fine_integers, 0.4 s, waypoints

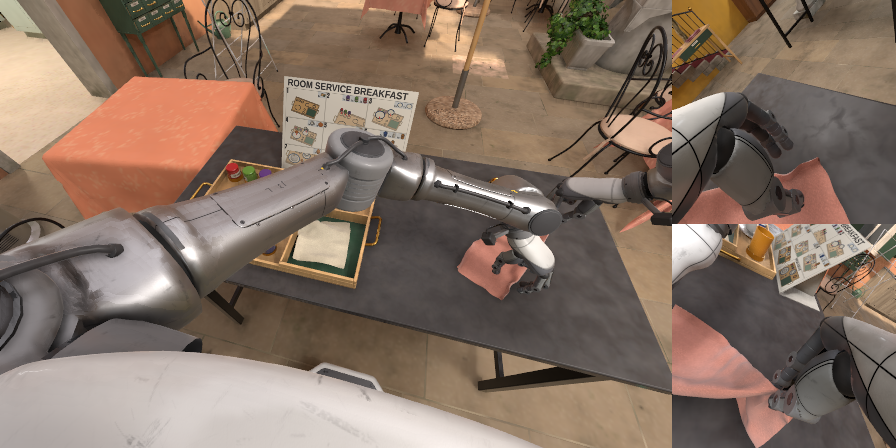R 646 -419 948, 1 2 -100, 46 89 2, 0, tips 17 41 135, 25 53 135, 8 51 135, -11 47 60. L 482 -334 885, -1 -1 -100, 43 90 -1, 46, tips 13 -20 134, 26 -82 136, 7 -82 135, -11 -43 71. Base. Head 14 54. Camera 127 14 1478, 56 15 -81, 25 -97 0
64570,-41942,94807,7367,30491,355,0,1695,4126,13477,2516,5335,13548,776,5135,13501,-1079,4665,6033,48173,-33360,88463,-6852,-30588,157,4592,1347,-1964,13432,2557,-8173,13560,658,-8179,13536,-1075,-4326,7112,0,0,0,2505,9489

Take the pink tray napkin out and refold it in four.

64561,-41934,94810,7359,30493,358,54,1951,6789,12336,2206,4082,12983,534,3931,12769,-1078,4673,6035,48178,-33682,87759,-6853,-30588,157,4551,1345,-2001,13446,2543,-8154,13563,662,-8187,13532,-1077,-4309,7037,4,7,1,2497,9487
